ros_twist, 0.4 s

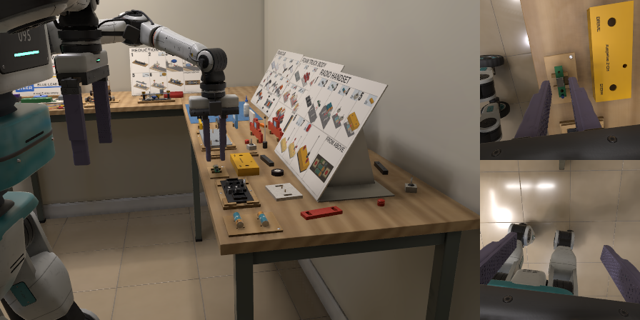R 279 -80 192, 0 0 -100, 0 -100 0, 128. L 476 314 50, 0 0 -100, 99 16 0, 27. Base. Camera 536 -840 401, 1 95 -30, 100 -1 -2

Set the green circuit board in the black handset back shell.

right_twist: {linear: {x: 0.000, y: 0.000, z: 0.000}, angular: {x: 0.00, y: 0.00, z: 0.00}}
right_gripper: {position: 0.128}
left_twist: {linear: {x: 0.002, y: 0.001, z: -0.051}, angular: {x: 0.01, y: -0.02, z: 0.00}}
left_gripper: {position: 0.027}
cmd_vel: {linear: {x: 0.000, y: 0.000}, angular: {z: 0.000}}
